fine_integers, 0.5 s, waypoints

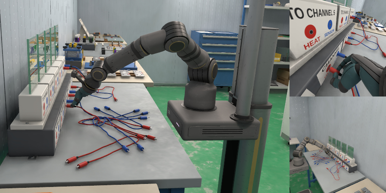R 591 -30 31, 53 19 -82, 2 -98 -21, 2, tips 17 30 90, 15 50 91, 6 38 52. Base. Camera 502 1276 439, -16 -95 -26, -99 15 5
59078,-2970,3131,-28175,510,-8202,153,1654,2957,8972,1513,4980,9120,554,3761,5216,0,0,0

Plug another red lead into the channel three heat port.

59639,-2982,3407,-29887,-394,-8661,0,1952,4771,7879,1907,3281,8045,552,3753,5214,5,-1,0
